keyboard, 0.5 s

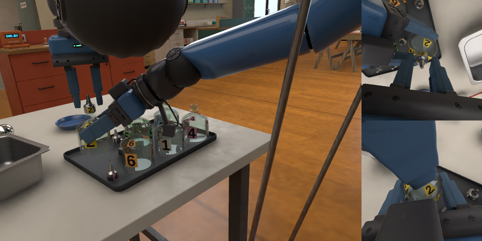R -188 200 528, -85 53 4, 4 0 100, 64. L -191 137 529, -3 100 8, -95 0 -31, 31. Base. Camera 282, -2 34 94, 100 5 0

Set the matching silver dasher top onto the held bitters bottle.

R> x10 L> a1 f4 k2 q62 l2
